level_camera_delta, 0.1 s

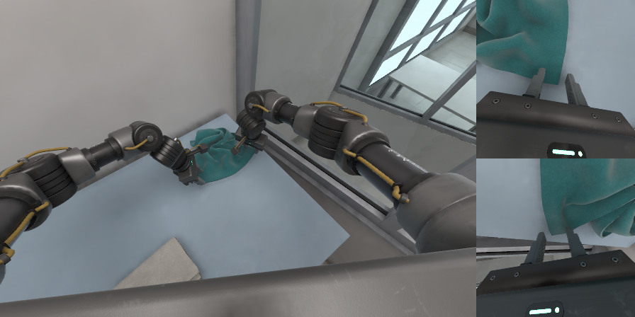R 54 710 527, 6 97 24, -89 -5 45, 39. L -139 710 396, 32 94 13, 23 5 -97, 39. Base. Head -6 56. Camera 1550, 0 83 56, 100 0 0

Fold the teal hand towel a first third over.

R500515500500500500500 L500514499500500500500 B500500500
